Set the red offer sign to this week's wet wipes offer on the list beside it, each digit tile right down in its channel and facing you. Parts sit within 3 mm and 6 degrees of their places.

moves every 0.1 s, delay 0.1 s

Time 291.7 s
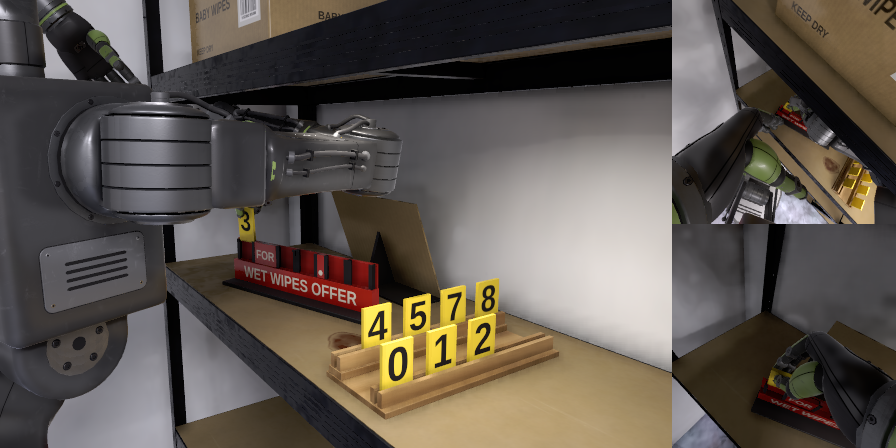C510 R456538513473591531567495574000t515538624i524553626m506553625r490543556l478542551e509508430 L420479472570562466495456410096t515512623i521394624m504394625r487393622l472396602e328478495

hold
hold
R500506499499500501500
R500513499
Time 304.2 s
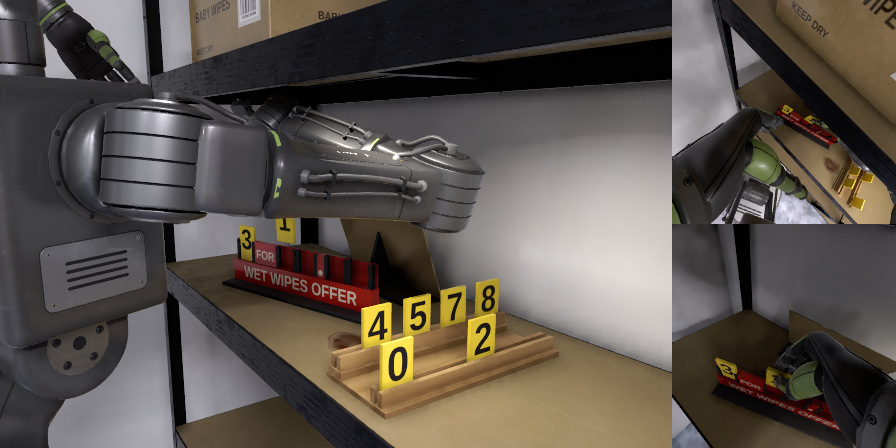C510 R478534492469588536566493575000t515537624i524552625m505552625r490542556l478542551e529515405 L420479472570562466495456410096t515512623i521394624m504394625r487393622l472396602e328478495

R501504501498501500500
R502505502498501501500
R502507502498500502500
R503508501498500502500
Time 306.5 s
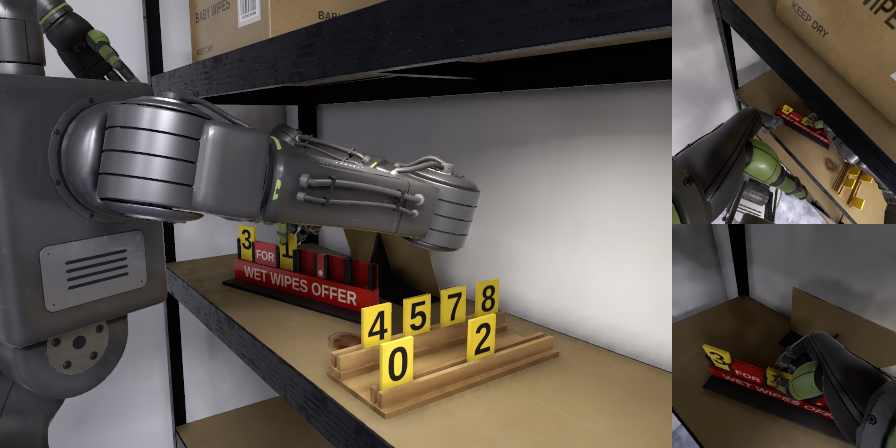C510 R479547493468589532568498574004t515535624i524553625m505554626r490543556l478542551e528521404 L420479472570562466495456410096t515512623i521394624m504394625r487393622l472396602e328478495

R505480492501496501500t500490500m501516500r500497504l500499503
R511479485500493502500i500511500m501511500r500499505l501498505
R521486474500489502500r500499503l500500503
R529496465500485501500l500500503
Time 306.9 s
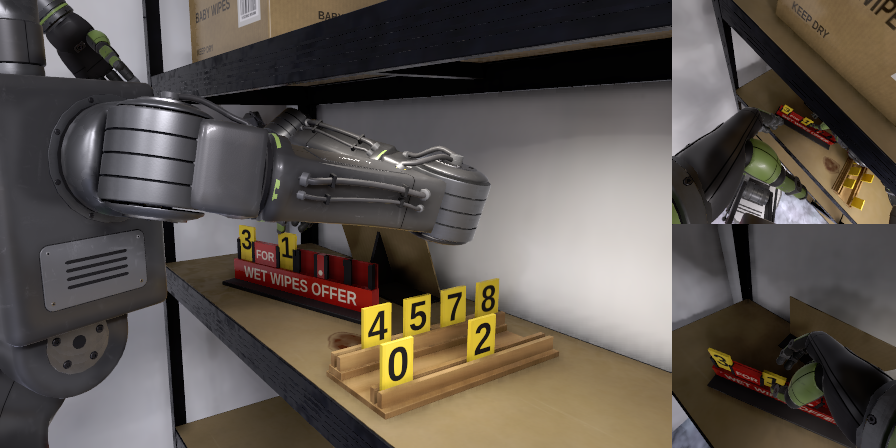C510 R481539490464588530564499577031t515524624i524569625m506570626r490541560l478540554e531517400 L420479472570562466495456410096t515512623i521394624m504394625r487393622l472396602e328478495

R534502461500483500500r500500502l500500503
R535502459500482500500r500500502l500500502
R534502459500481501500r500500502
R534502460500481500500r500500502l500500501
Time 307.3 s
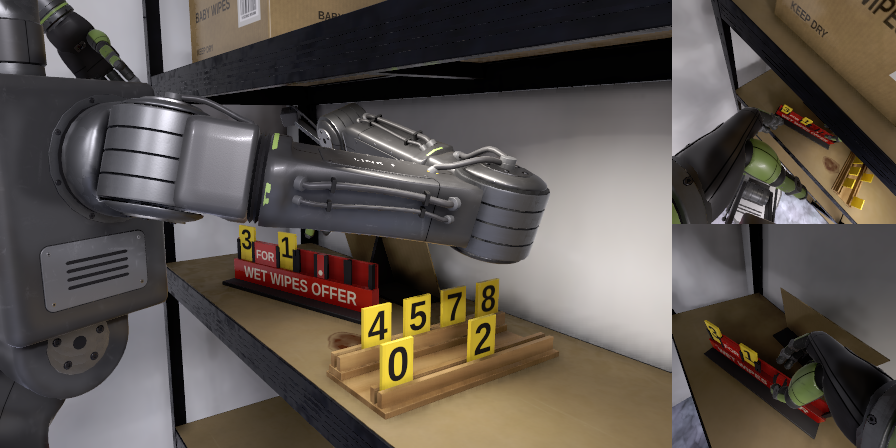C510 R494539473458588520543500590032t515524624i524570625m506570626r490540563l478540558e538517375 L420479471570562466495456410096t515512623i521394624m504394625r487393622l472396602e328478495

R534502460500482500500r500500502
R534503459499482500500r500500502l501499501
R534503459499481500500
R533502460500481500500
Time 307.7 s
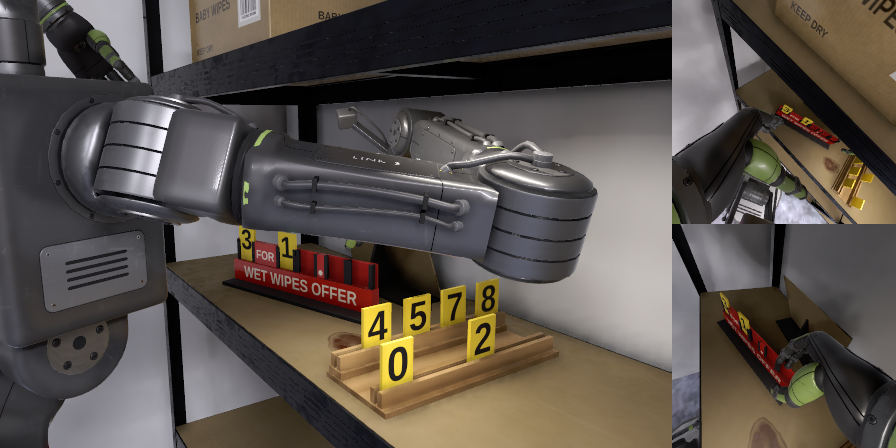C510 R507540457454588510520500598032t515524624i524570625m506570626r490540565l478540559e537515353 L420479471570562466495456410096t515512623i521394624m504394625r487393622l472396602e328478495

R533502460500481501500e496492479
R533502459500481500500e496494483
R532502460500481500500e497498489
R531503460499482500500
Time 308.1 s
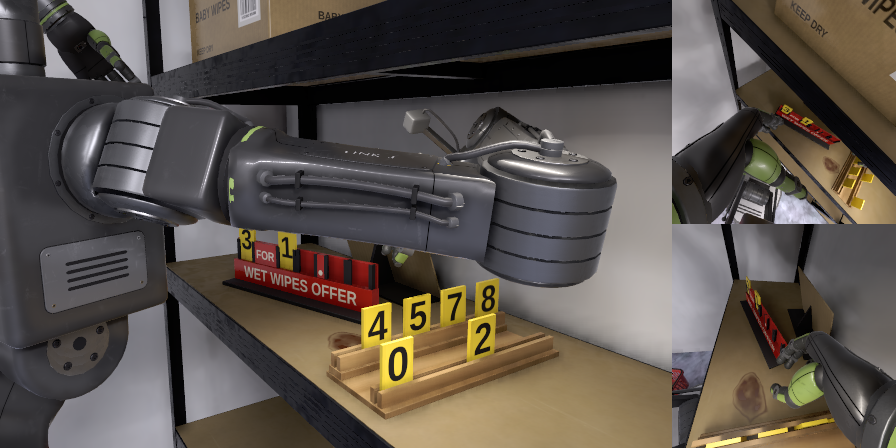C510 R523542436453588495489500599032t515524624i524570625m506570626r490540566l479539560e534512343 L420479471570562466495456410096t515512623i521394624m504394625r487393622l472396602e328478495

R530502463499483500500
R528502465500484500500
R524502469500485500500
R520502474499487500500
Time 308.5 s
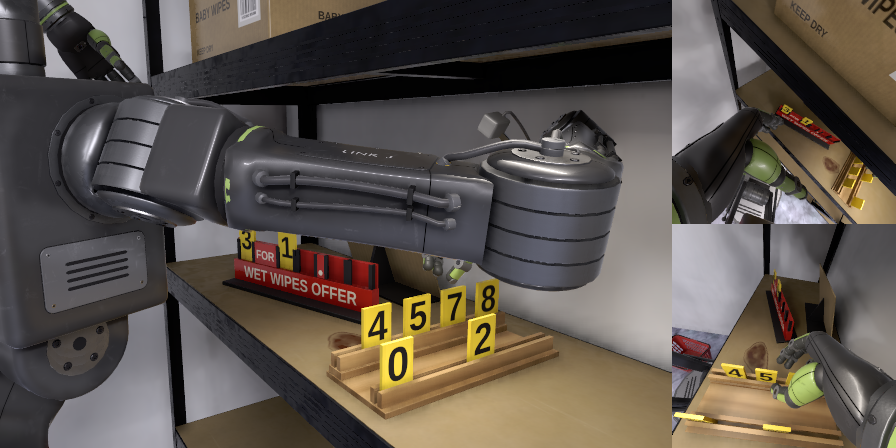C510 R537543419455588484465499594032t515524624i524570625m506570626r490540566l479539560e534512341 L420479471570562466495456410096t515512623i521394624m504394625r487393622l472396602e328478495

R516503479499490499500
R512506483499492499500
R507508490499495500500
R502509496
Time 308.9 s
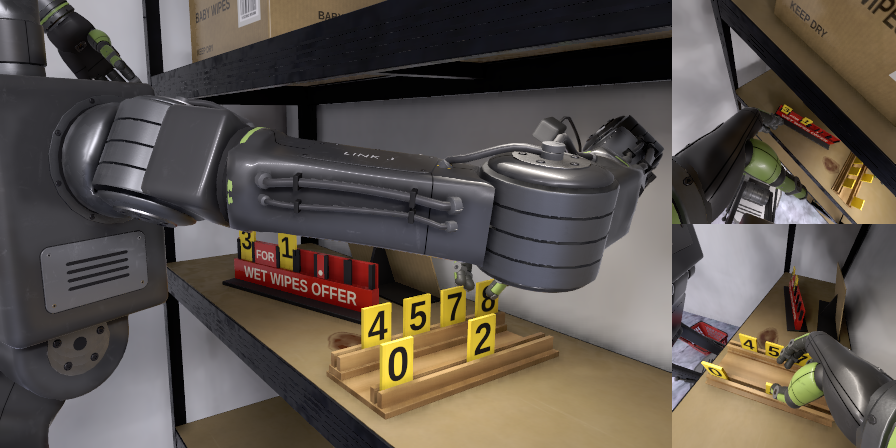C510 R544545410458588477452500588032t515524624i524570625m506570626r490540566l479539560e534513343 L420479471570562466495456410096t515512623i521394624m504394625r487393622l472396602e328478495

R499506499
R499502499500500499500
hold
hold
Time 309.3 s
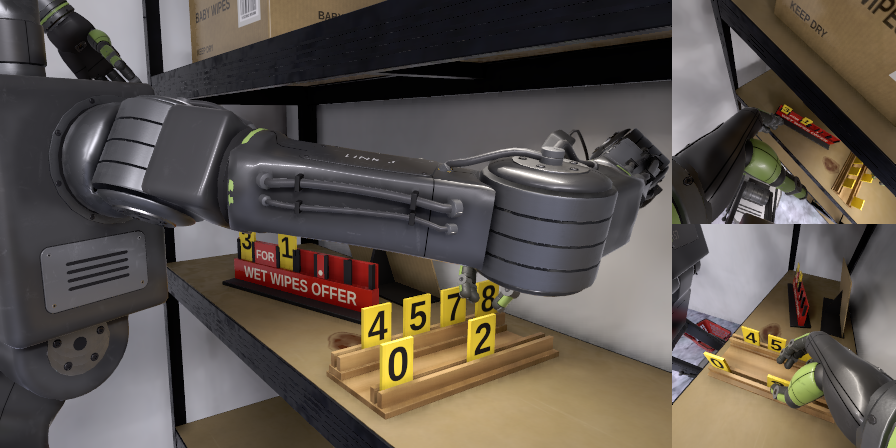C510 R545548408459588475449500586032t515524624i524570625m506570626r490540566l479539560e534514343 L420479471570562466495456410096t515512623i521394624m504394625r487393622l472396602e328478495

hold
hold
R498498501
R497498501
R497498501
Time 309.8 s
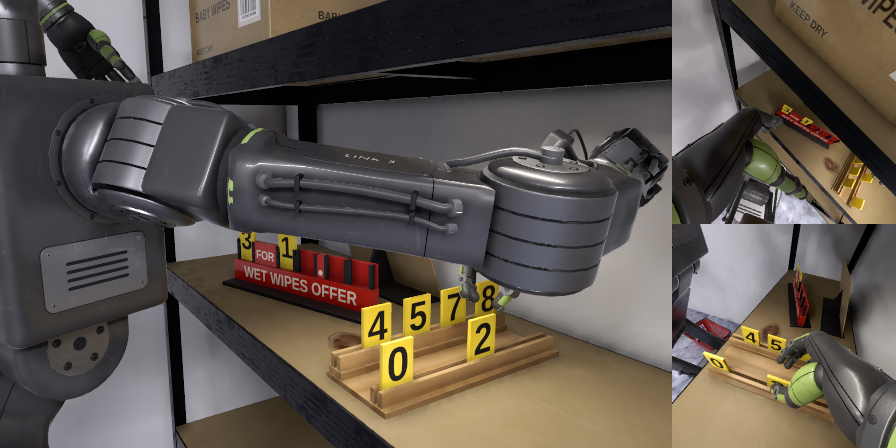C510 R545548408459588476449500586032t515524624i524570625m506570626r490540566l479539560e534514343 L420479471570562466495456410096t515512623i521394624m504394625r487393622l472396602e328478495

hold
hold
hold
R499506499t500505500i500495500m500494499
R500512499
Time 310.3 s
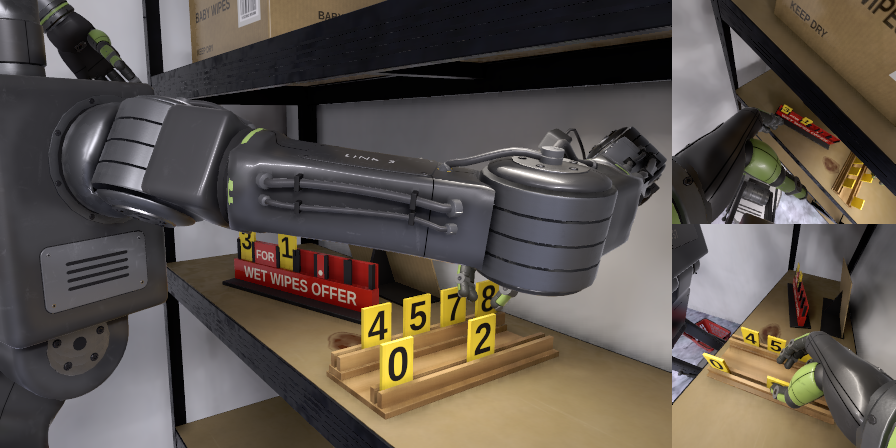C510 R545548408459588476449500586032t515524624i524570625m506570626r490540566l479539560e534514343 L420479471570562466495456410096t515512623i521394624m504394625r487393622l472396602e328478495

R500515499i500495500m500494500
R499515499t500504500i500495500m500495500
R499512499t500504500i500495500m500495500
R499508499t500504500i500495500m500495500
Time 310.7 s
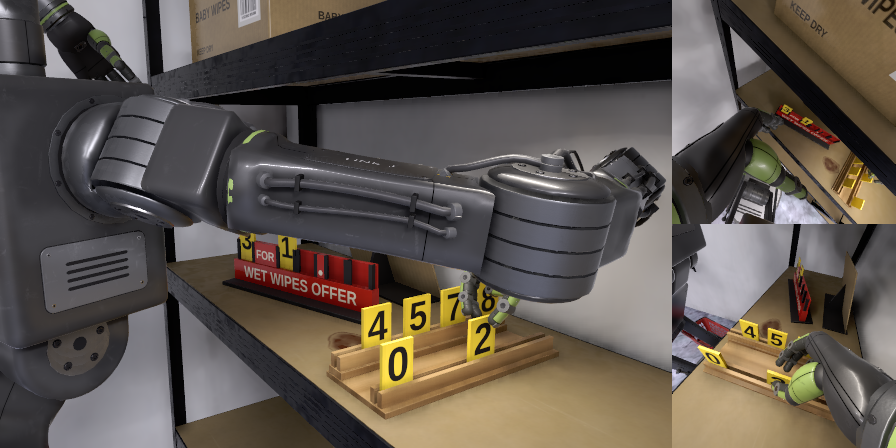C510 R545554408459588475449500586021t515528624i524565625m506564625r490540566l479539560e534515343 L420479471570562466495456410096t515512623i521394624m504394625r487393622l472396602e328478495

R499504499t500504500i500495500m501495500
Rt500504500i500495500m501495500
Rt500504500i500495500m500495500
Rt500504500i500494500m500495500
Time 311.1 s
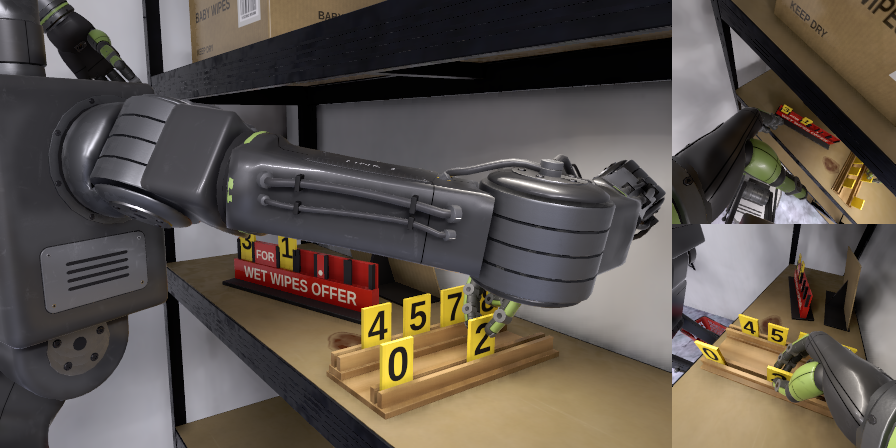C510 R545557408459588476449500586008t515534624i524558626m507557625r490540566l479539560e534516343 L420479471570562466495456410096t515512623i521394624m504394625r487393622l472396602e328478495

Rt500504500i500494500m500495500
Rt500501500i499498500m500499500
R499497500t501508497i498497498m499496497r500500499l500500499
R499490499t502516494i498494497m499493496r500500497l500500497
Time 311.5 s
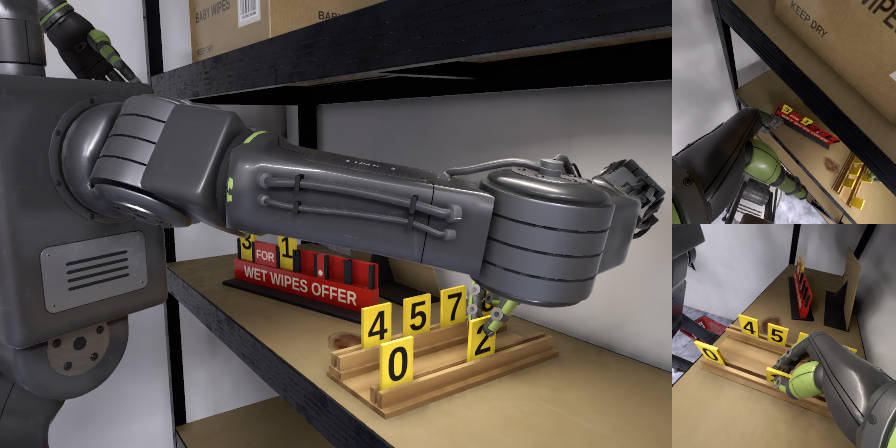C510 R545557408459588476449500586002t515536625i524553626m507553626r490540566l479539560e534516343 L420479471570562466495456410096t515512623i521394624m504394625r487393622l472396602e328478495

R499480499t502520492i498491496m499491495
R498470499r500500497l501500497e501490499
R498463500i498490496m499490495r500500497l501501498
R496457503500501500500r500500497l501501498
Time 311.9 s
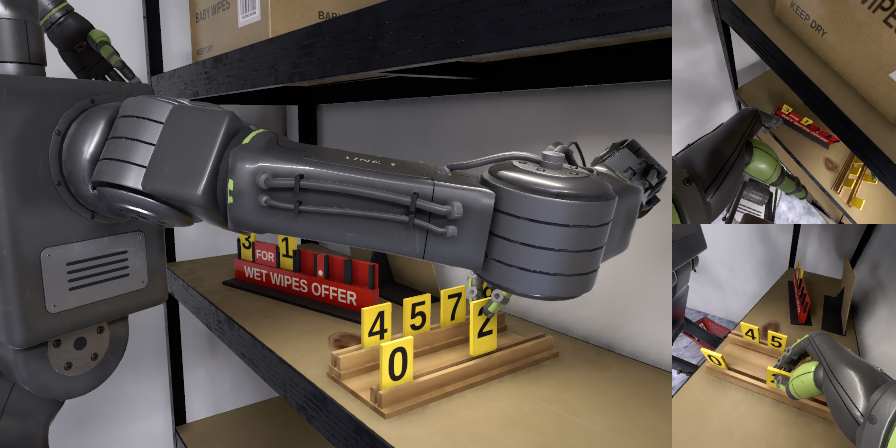C510 R545549408459588476449500586000t515538624i524553625m506553625r490540563l479539557e534514343 L420479471570562466495456410096t515512623i521394624m504394625r487393622l472396602e328478495

R491458508500504500500r500500497l500500498
R482473518501509500500
R474489527501515500500i497491496r500501497l500500498
R469497531501518500500
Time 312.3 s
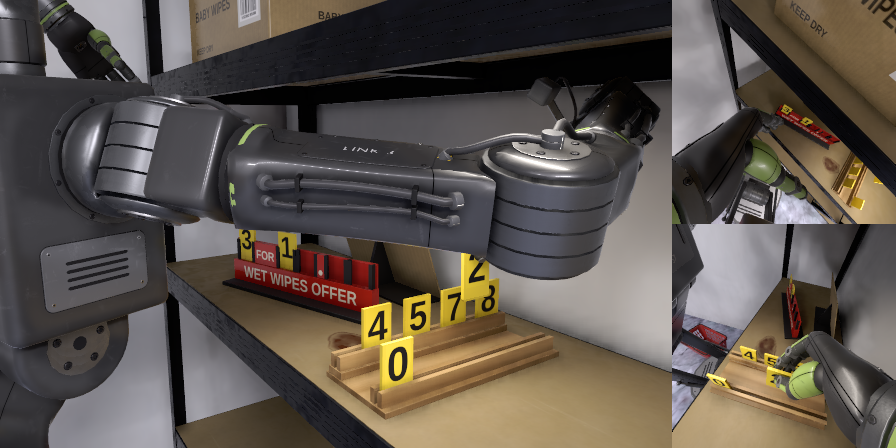C510 R541534413458588479455500589000t515538624i525552625m506553625r491540559l479540554e535510343 L420479471570562466495456410096t515512623i521394624m504394625r487393622l472396602e328478495

R468499532501518500500
R469499533501518500500r499501499l500501499
R469500533502518500500
R468500533502518500500e500499499
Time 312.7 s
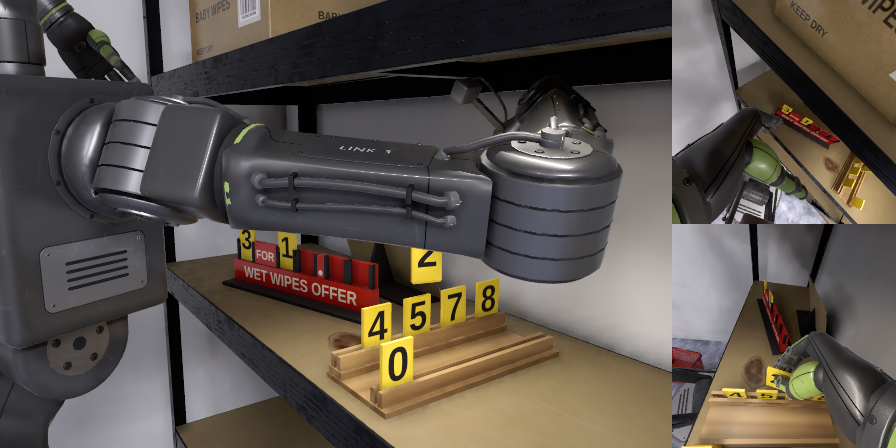C510 R529533427454588491480499598000t515538624i524553625m506553625r490541557l479540552e534510341 L420479471570562466495456410096t515512623i521394624m504394625r487393622l472396602e328478495

R468499533502518500500r500501499l500501499e502497505
R468499533502518500500
R468499532501518500500
R468499532501518500500
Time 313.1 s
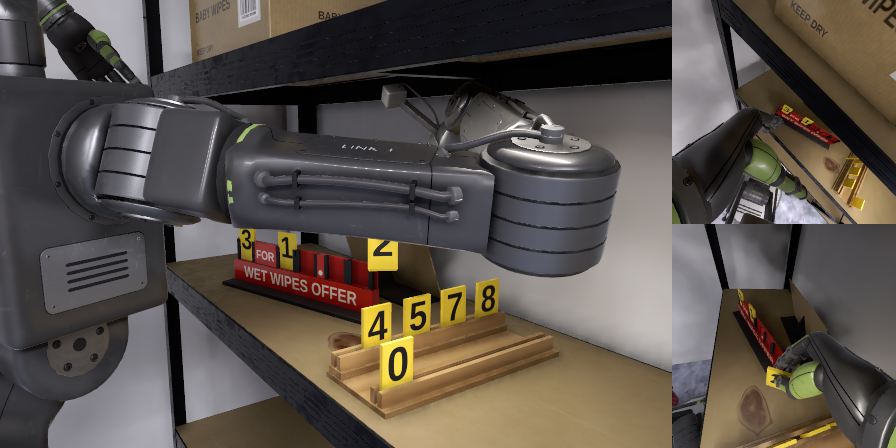C510 R517533441453588504504498600000t515538624i524553625m506553625r490542557l478542551e535510343 L420479471570562466495456410096t515512623i521394624m504394625r487393622l472396602e328478495

R468499533502519500500
R468499533502519500500
R468499532501518501500
R470499530501517501500
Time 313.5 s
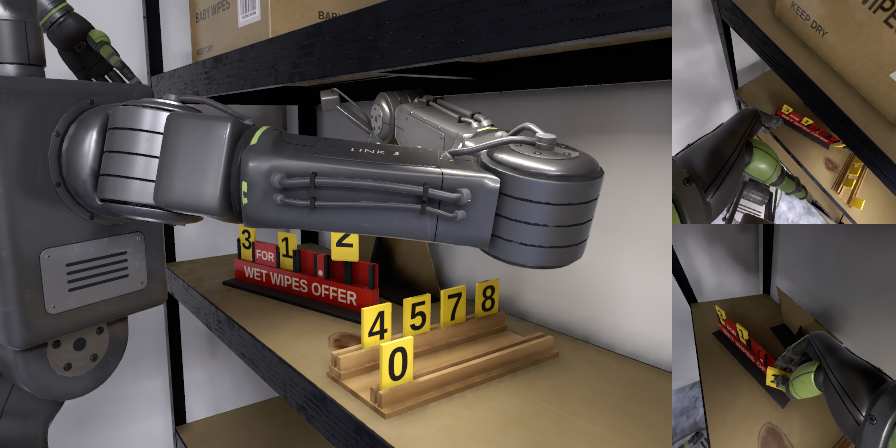C510 R504534457456588518530496595000t515538624i524553625m506553625r490542556l478542551e538512356 L420479471570562466495456410096t515512623i521394624m504394625r487393622l472396602e328478495

R472498529501516500500
R474498526501515500500
R477498523502514500500
R483499521501511500500
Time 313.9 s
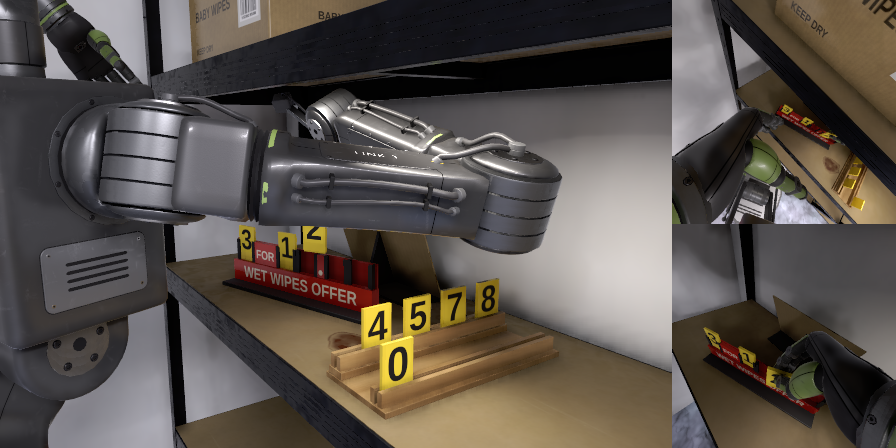C510 R490533473462588530555495583000t515538624i524553625m506553625r490542556l478542551e538514377 L420479472570562466495456410096t515512623i521394624m504394625r487393622l472396602e328478495

R489499519501509500500
R499500516
R505500511500502500500
R505500505
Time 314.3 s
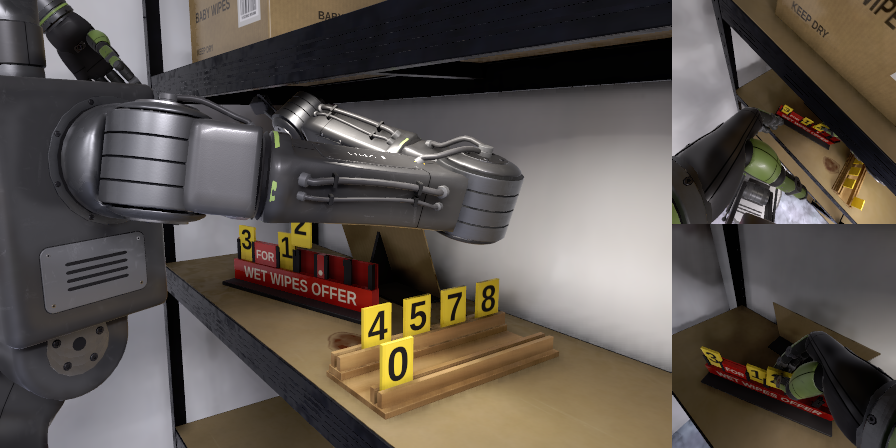C510 R486533481466587536565494576000t515538624i524553625m506553625r490542556l478542551e535515390 L420479472570562466495456410096t515512623i521394624m504394625r487393622l472396602e328478495

hold
hold
hold
hold
hold
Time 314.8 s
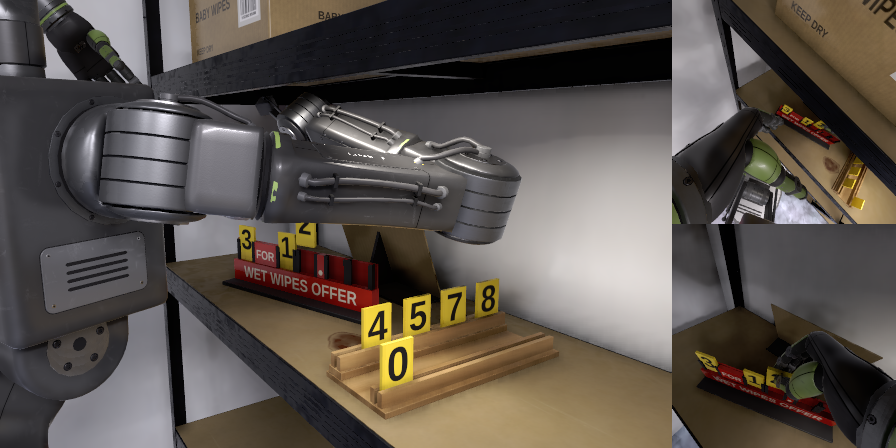C510 R487534484467587536566494575000t515538624i524553625m506553625r490542556l478542551e535515391 L420479472570562466495456410096t515512623i521394624m504394625r487393622l472396602e328478495

R501499498
hold
hold
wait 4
R500501498501502498500
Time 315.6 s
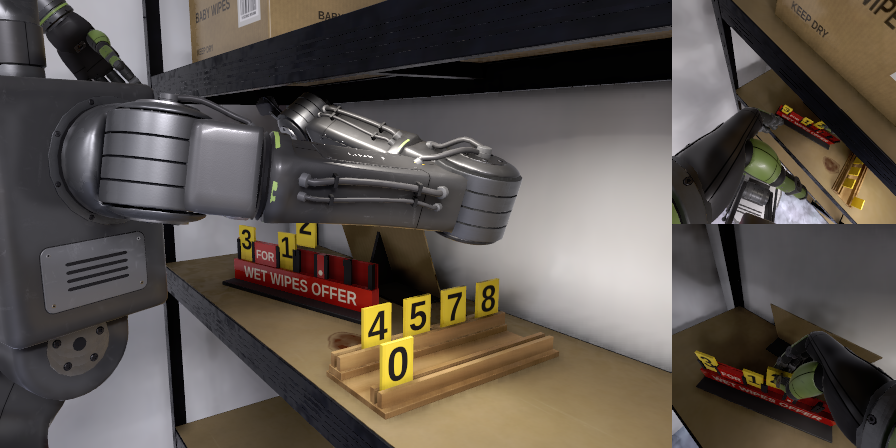C510 R488534483467587536566494575000t515538624i524553625m506553625r490542556l478542551e535515391 L420479472570562466495456410096t515512623i521394624m504394625r487393622l472396602e328478495

R499502498502504497500
R499503500e498499504
R501504501500501500500
R503507502499500501500
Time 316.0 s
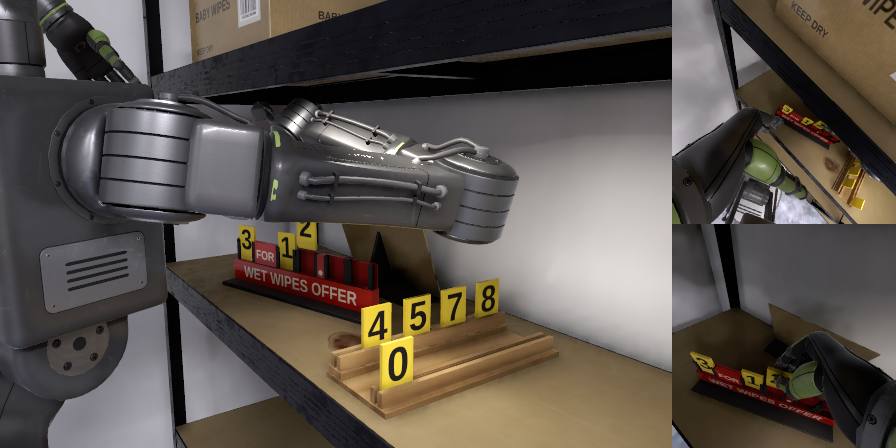C510 R488535484470588538568492573000t515538624i524553625m506553625r490542556l478542551e534515392 L420479472570562466495456410096t515512623i521394624m504394625r487393622l472396602e328478495

R503509502498500502500
hold
R500501499
hold
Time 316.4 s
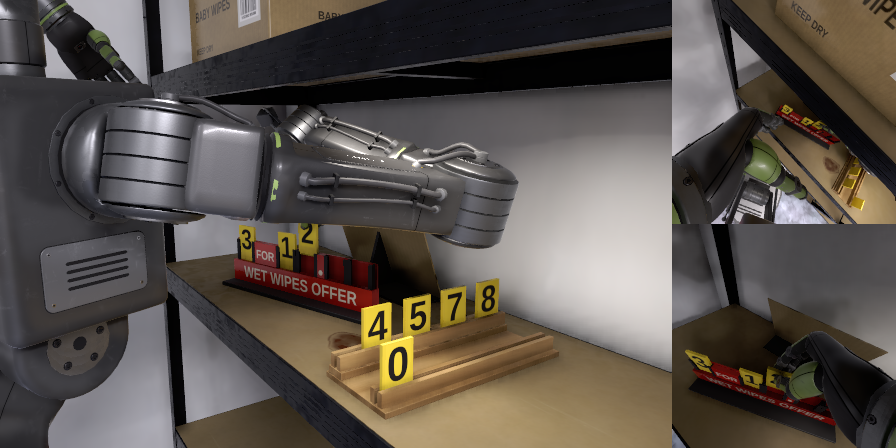C510 R488538485469588536569494573000t515538624i524553625m506553625r490542556l478542551e534517392 L420479472570562466495456410096t515512623i521394624m504394625r487393622l472396602e328478495

hold
R500506498
R500513498
R500516498
R500515498
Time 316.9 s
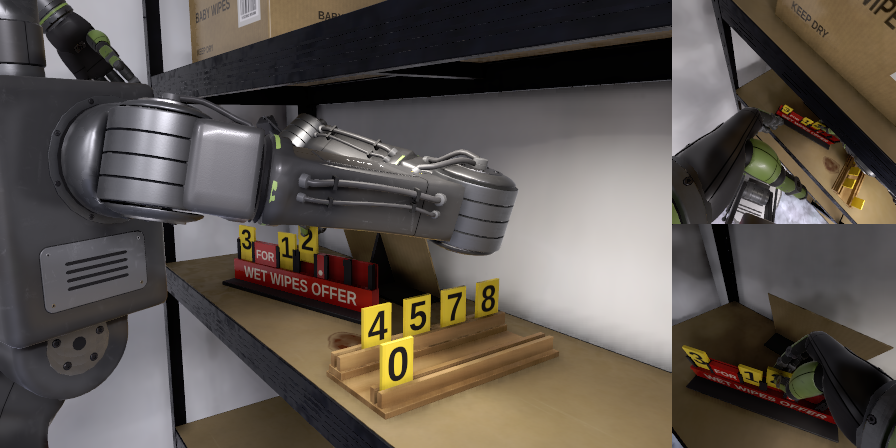C510 R488541485469588536569494573000t515538624i524553625m506553625r490542556l478542551e534518391 L420479472570562466495456410096t515512623i521394624m504394625r487393622l472396602e328478495

R500511498500500500500
R500507499
Rt501518493r500501499
hold
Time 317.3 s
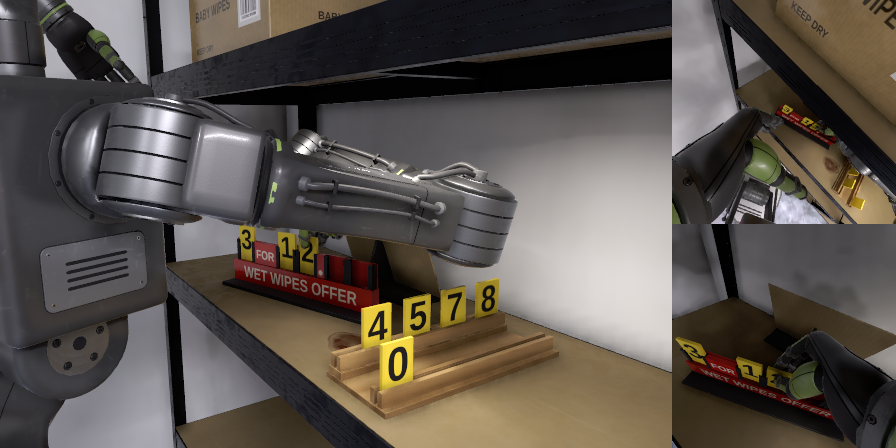C510 R488547485469588536569495573000t515538624i524553625m506553625r490542556l478542551e534522390 L420479472570562466495456410096t515512623i521394624m504394625r487393622l472396602e328478495

hold
R500500498t500509497i498495498m500495497
Rt501500500i500500501m500499500
Rt500498500i500502500m500502500r500499500
R500498499t500496500i500504500m500504500
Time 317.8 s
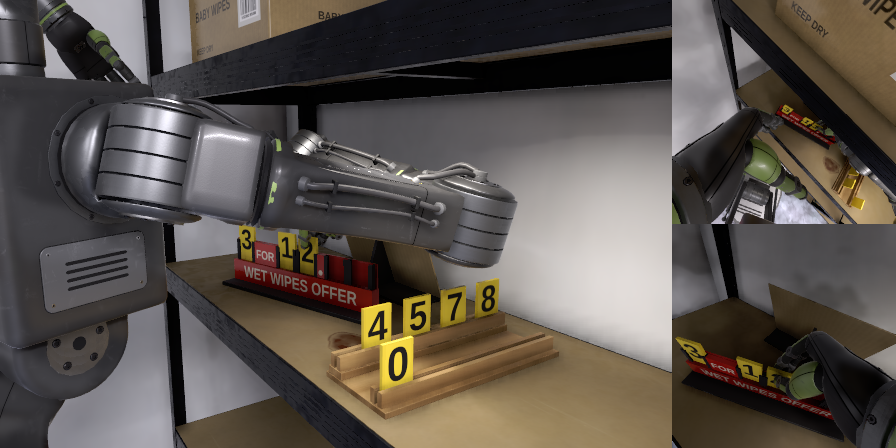C510 R488547484469588536569494573001t515537624i524553626m506553625r490543556l478542551e534522390 L420479472570562466495456410096t515512623i521394624m504394625r487393622l472396602e328478495

R499493499499499501500t500490500i501512500m500513500r500499502l500499501
R500485498499498502500t500485500i500517500m500516500r500499503l501497503
R504480495498496502500t500491500i500512499m500512499r500499507l500499504e504485496
R508479491498493502500i499505499m500505499r500499506l500499503
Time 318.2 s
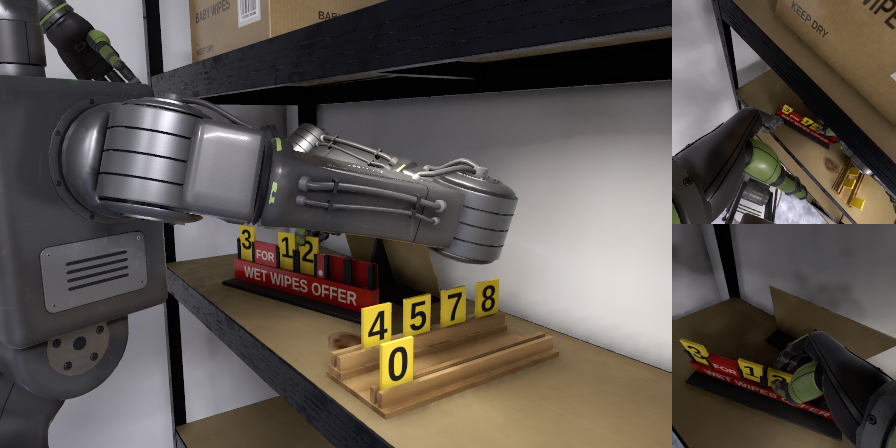C510 R488545484467588535568496573016t515530624i525561626m506562626r490542557l478541552e534520390 L420479472570562466495456410096t515512623i521394624m504394625r487393622l472396602e328478495

R515485485499489501500m500501500
R522495479499486500500r500500502l500500503
R526501476499483500500r500500502
R528502475500482500500l500500503
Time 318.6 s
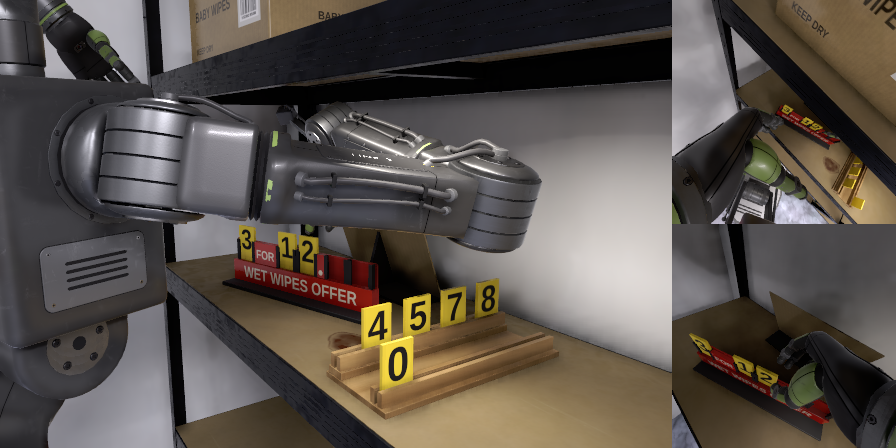C510 R493538479462588528558499582031t515524624i524570625m506570625r490540563l478540555e537515380 L420479472570562466495456410096t515512623i521394624m504394625r487393622l472396602e328478495

R528502474500482499500r500500502
R527502474500482499500l501500501
R527503475500482499500l501499501
R527503475500482499500
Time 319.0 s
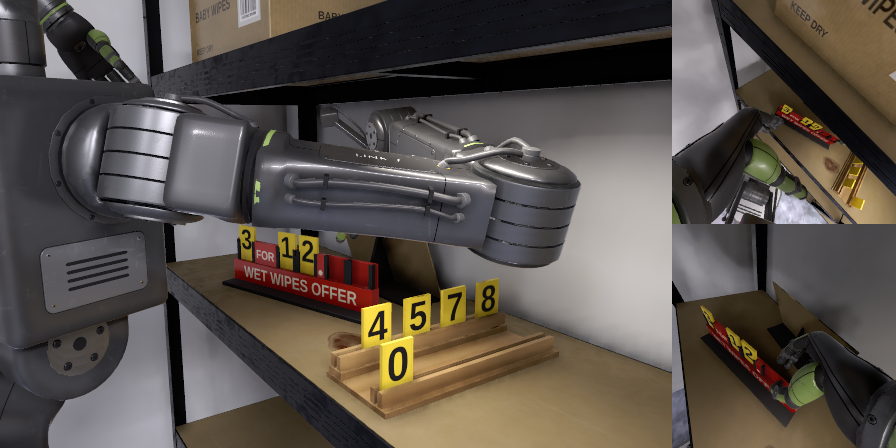C510 R506540466456588515531499595031t515524624i524570625m506570625r490540566l478540559e538515363 L420479471570562466495456410096t515512623i521394624m504394625r487393622l472396602e328478495

R527502474499481499500
R526502474500481499500
R525502475500481499500
R526502475500482499500e500497497
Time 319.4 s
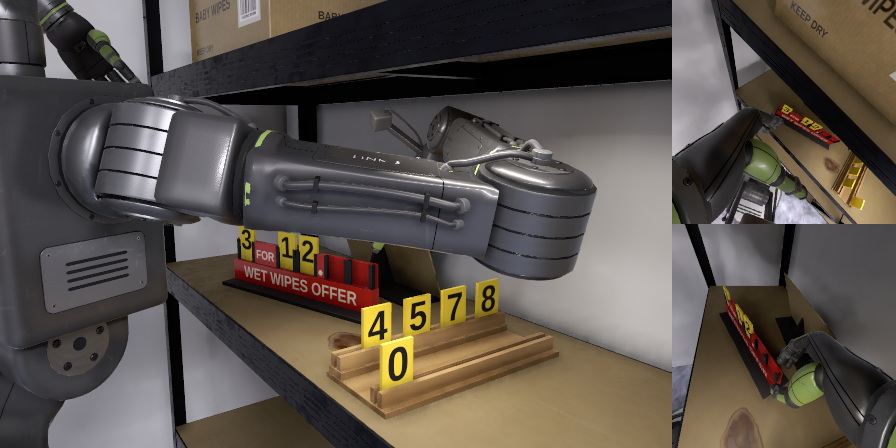C510 R518541455454589503504499600031t515524624i524570625m506570625r490540566l479539559e537515356 L420479471570562466495456410096t515512623i521394624m504394625r487393622l472396602e328478495

R526501475500482499500
R525501475500482498500
R523503477500483498500
R521502479499485499500
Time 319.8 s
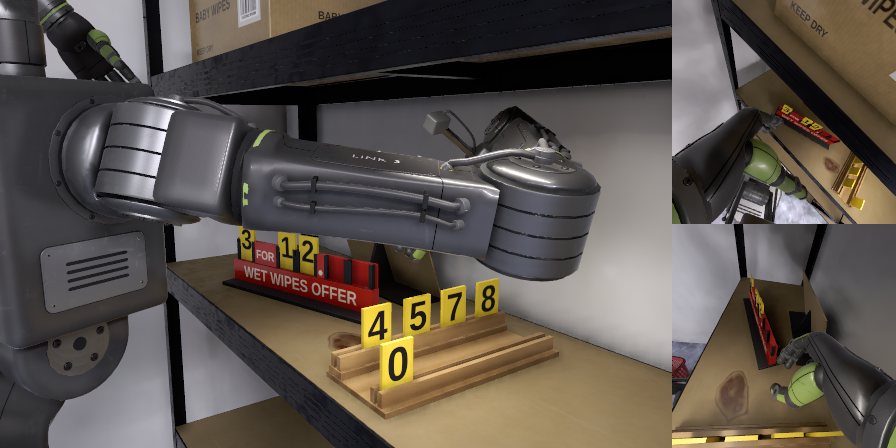C510 R529542443457590491477499597031t515524624i524570625m506570625r490540566l479539559e537514355 L420479471570562466495456410096t515512623i521394624m504394625r487393622l472396602e328478495

R518501482499487499500
R515500484500488499500
R513501486500490499500
R510502489499492499500
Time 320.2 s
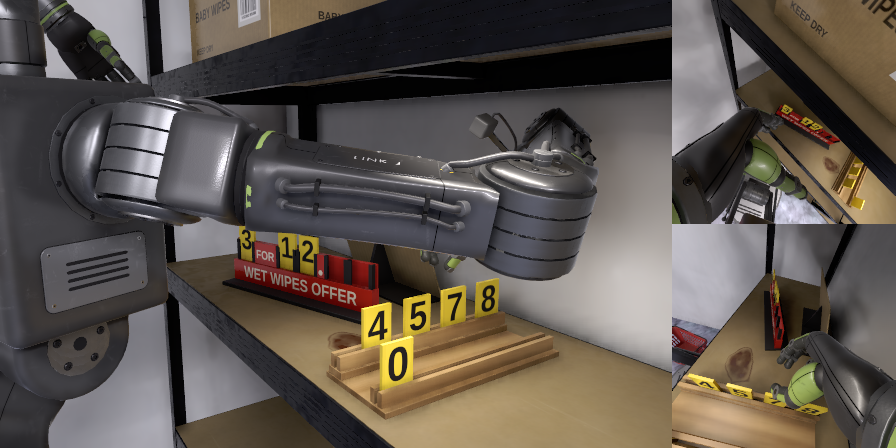C510 R538543434461590482458499591031t515524624i524570625m506570625r490540566l479539559e537515357 L420479471570562466495456410096t515512623i521394624m504394625r487393622l472396602e328478495

R507503492499494499500
R504504495500496500500
R502502497
R500500499
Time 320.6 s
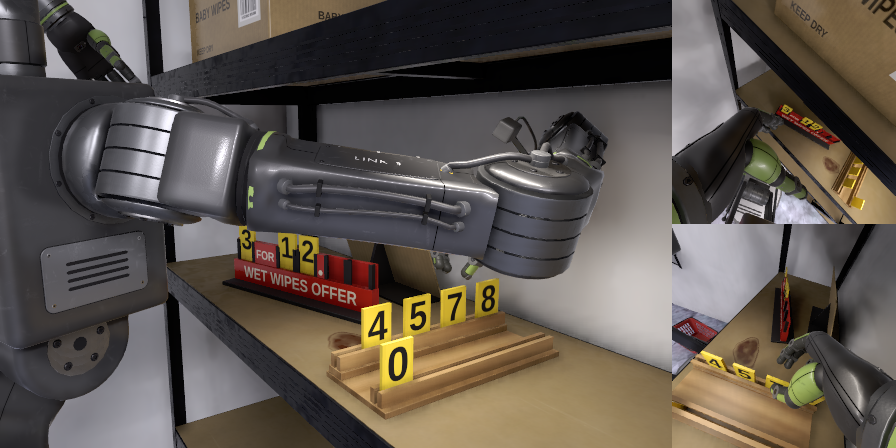C510 R542545431463590478449500586031t515524624i524570625m506570625r490540566l479539559e538515359 L420479471570562466495456410096t515512623i521394624m504394625r487393622l472396602e328478495

hold
hold
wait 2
R498499500
hold
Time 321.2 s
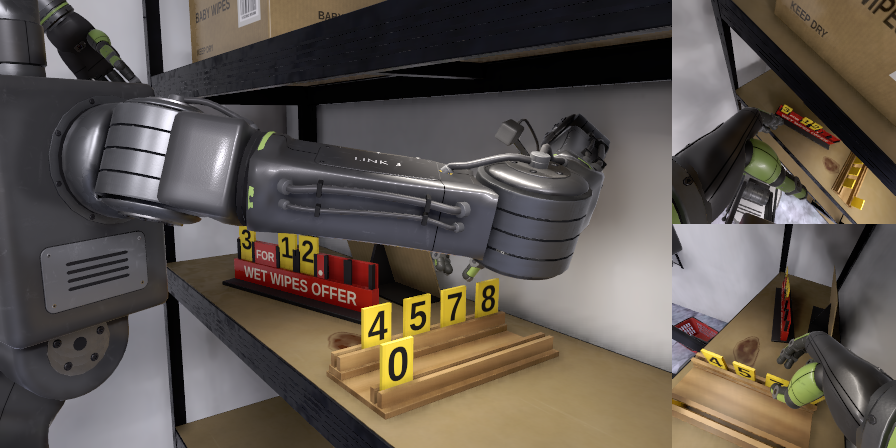C510 R542545431463590478449500586031t515524624i524570625m506570625r490540566l479539559e538515359 L420479471570562466495456410096t515512623i521394624m504394625r487393622l472396602e328478495

hold
hold
R499505500500500499500t500504500i500496500m500495500
R498512500
R498515499t500504500m500495500
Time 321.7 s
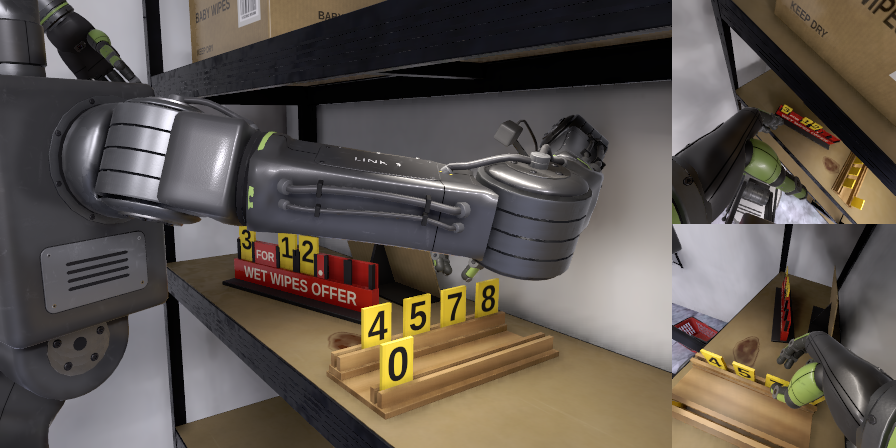C510 R542546431464591478449500586029t515524624i524569625m506569625r490540566l479539559e538516359 L420479471570562466495456410096t515512623i521394624m504394625r487393622l472396602e328478495

R499515499t500503500i500496500m500495500
R500512499t500503500m500495500
R499508500t500503500i500496500m500495500
R499504500t500503500i500496500m500495500
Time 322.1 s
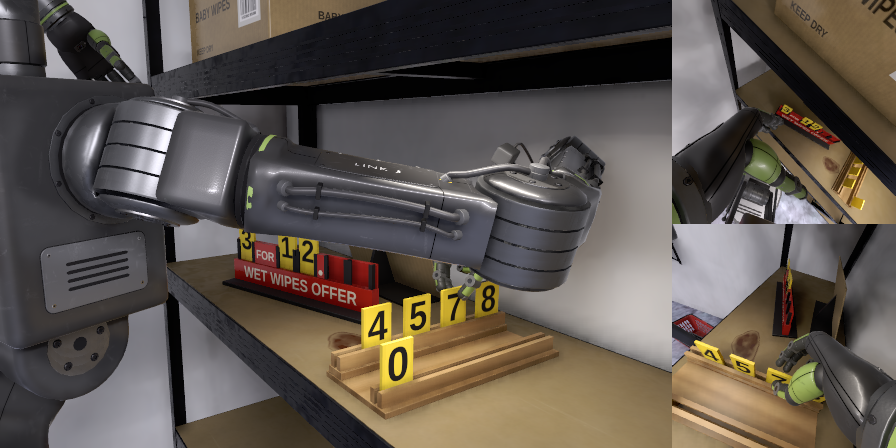C510 R541552431464591478449500586020t515529624i524564625m506563625r490540566l479539559e537518359 L420479471570562466495456410096t515512623i521394624m504394625r487393622l472396602e328478495

Rt499503500i500496500m500495500
R499499499t499504500i500496500m500495500
Rt500498500i500496500m500495500
Ri500496500m500495500
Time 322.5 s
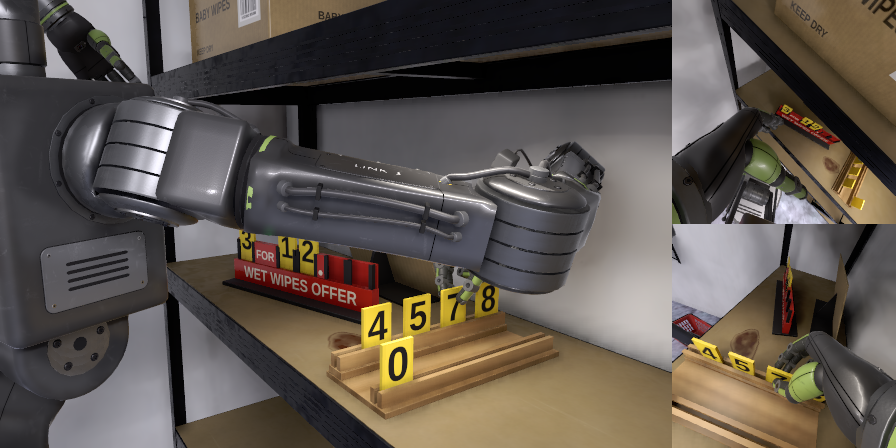C510 R541554431464591478449500586010t515533624i524559625m506556625r490540566l479539559e537518359 L420479471570562466495456410096t515512623i521394624m504394625r487393622l472396602e328478495

Rt500497500i500496500m500496500
Ri500496500m500499500
Ri500495500
Rt500503500i499500500m500497499
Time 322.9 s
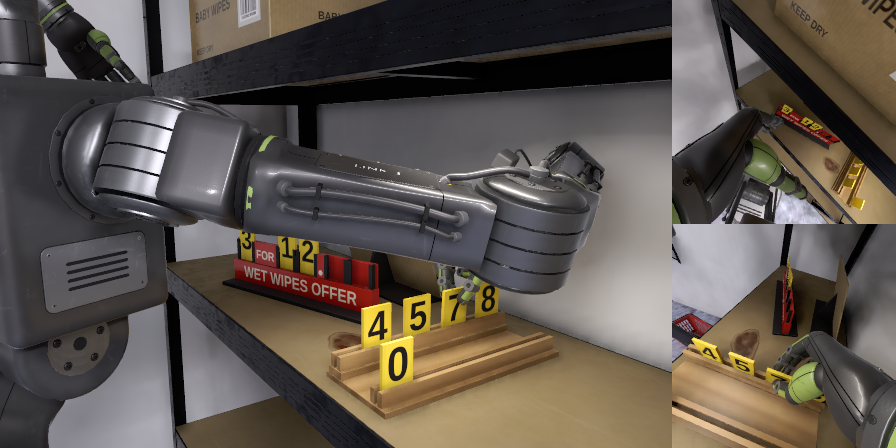C510 R541554431464591478449500586008t515530624i524554625m506552626r490540566l479539559e537518359 L420479471570562466495456410096t515512623i521394624m504394625r487393622l472396602e328478495

Rt501509498i499498498m500494497r500500498l500501499
Rt501516495i498495497m499491495r500500497l501500497
Rt502518494i499493497m499490495l501500497
Rm499490495r500500497l501500497
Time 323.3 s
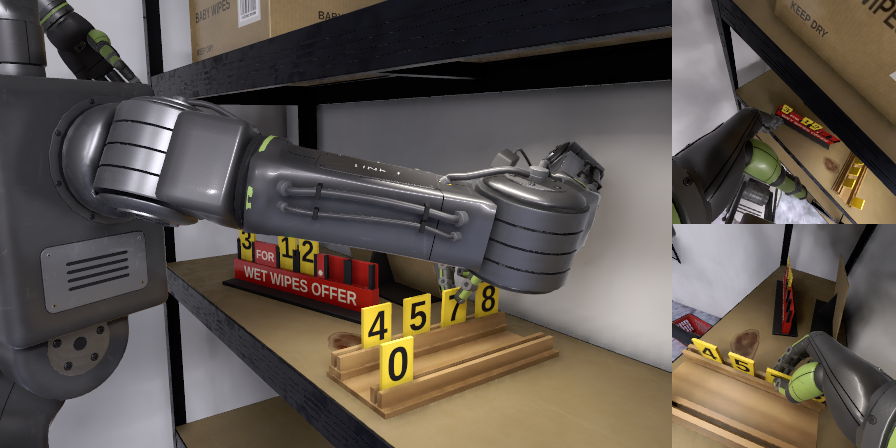C510 R541554431464591478449500586001t515535623i523552624m507551625r490541564l479539558e537518359 L420479471570562466495456410096t515512623i521394624m504394625r487393622l472396602e328478495

Ri499493498m499489495r500500497
Rl500500498
R499494499t501516494r499500497l500500498
R499485499i498494497l500500498
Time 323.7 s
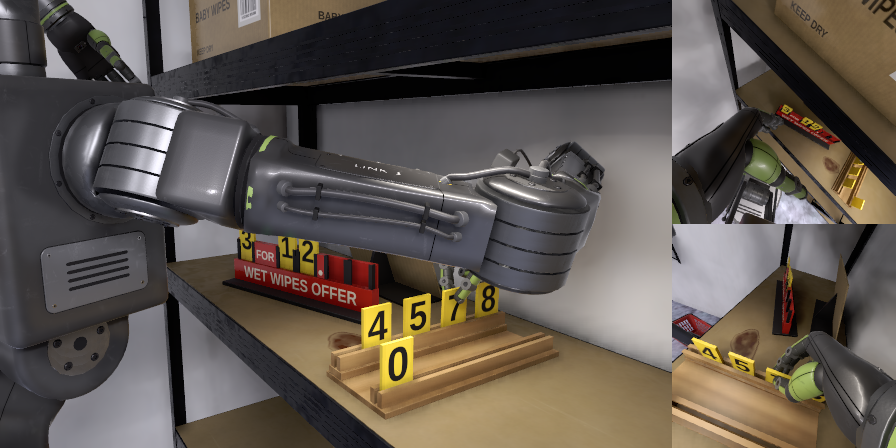C510 R541554431464591478449500586000t516535623i524551625m509551625r491540561l479539555e537518359 L420479471570562466495456410096t515512623i521394624m504394625r487393622l472396602e328478495

R497477500500501500500e501491499
R493472503500504500500t501517494r500501498l500501498e501489497
R487476507500509500500
R481486512500514500500
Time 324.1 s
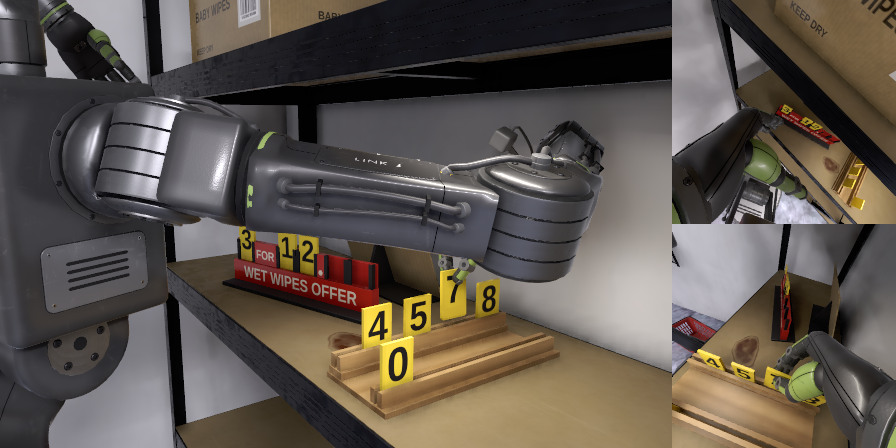C510 R540546431463591479451500587000t516536623i523551624m509550625r490540559l479540553e537515358 L420479471570562466495456410096t515512623i521394624m504394625r487393622l472396602e328478495

R477494514500517500500r500501499l500501499
R476496514501518500500
R475495514501519500500
R475495515501519500500m497490494r500501499l500501500
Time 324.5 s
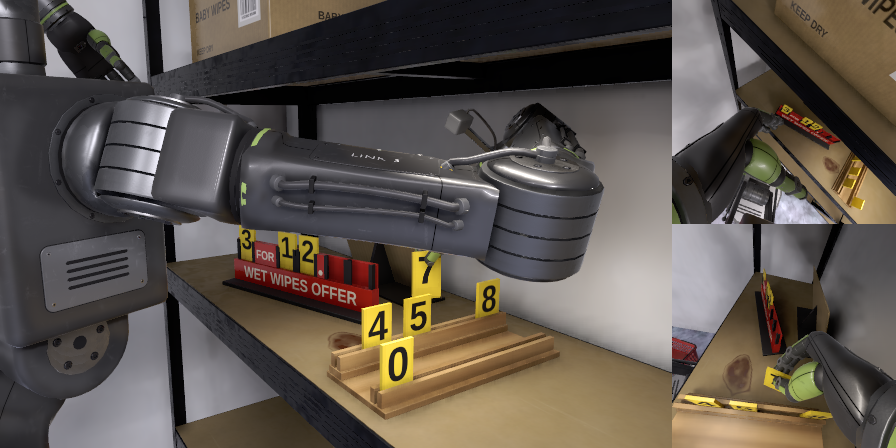C510 R531542438459591488473500596000t516536623i523551624m509550625r490542557l478541551e537514352 L420479471570562466495456410096t515512623i521394624m504394625r487393622l472396602e328478495

R475496515501518501500
R475496515500518501500
R475496514500519500500
R475496514501519500500
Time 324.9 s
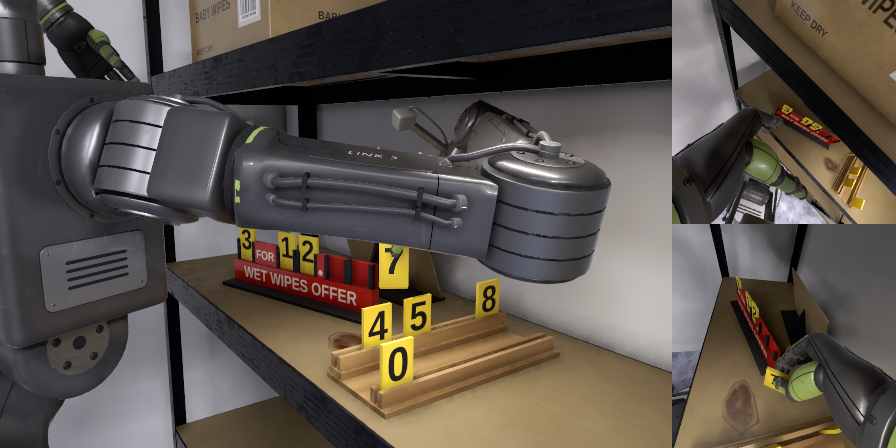C510 R522541445457590499497500600000t516536623i523551624m508550625r490542556l478542551e536513348 L420479471570562466495456410096t515512623i521394624m504394625r487393622l472396602e328478495

R475495514501518501500
R474495515500518501500e503496511
R474496515500519500500
R474496515500519500500
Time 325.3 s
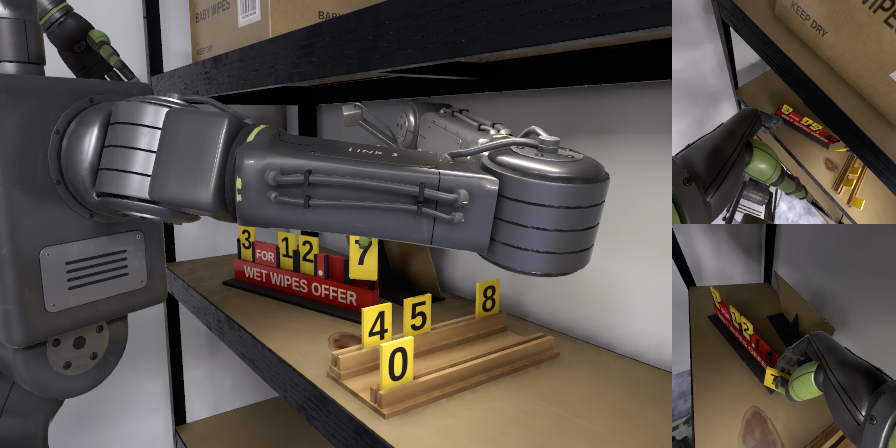C510 R510539453459590512528500596000t516536623i523551624m508550625r490542556l478542551e536512350 L420479471570562466495456410096t515512623i521394624m504394625r487393622l472396602e328478495

R475496515500518501500
R476495514500518501500
R479494514501517500500
R484493515501515500500
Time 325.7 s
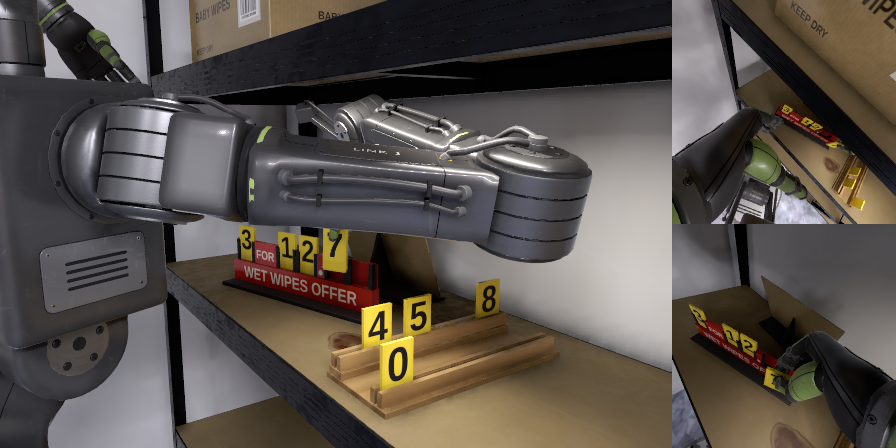C510 R499538461463590523553500585000t516536623i523551624m508550625r490542556l478542551e538512362 L420479471570562466495456410096t515512623i521394624m504394625r487393622l472396602e328478495

R492491516500511500500
R504490517
R512491516
R513495514
